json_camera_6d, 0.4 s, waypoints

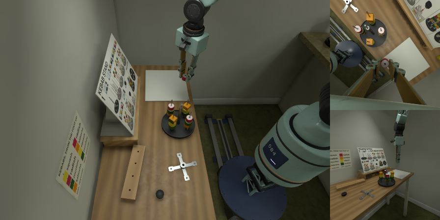R 105 -180 1004, -5 62 78, -71 -57 41, 30. Base. Camera 874, 5 -64 -77
{"arm": {"position": [0.105, -0.180, 1.004], "rotation": [-0.698, 0.536, -0.475, -0.714, -0.570, 0.407], "gripper": 0.030}, "base": [0.000, 0.000, 0.000]}

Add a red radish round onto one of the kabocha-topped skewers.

{"arm": {"position": [0.114, -0.109, 0.950], "rotation": [-0.657, 0.555, -0.510, -0.752, -0.529, 0.394], "gripper": 0.000}, "base": [0.000, 0.000, 0.000]}
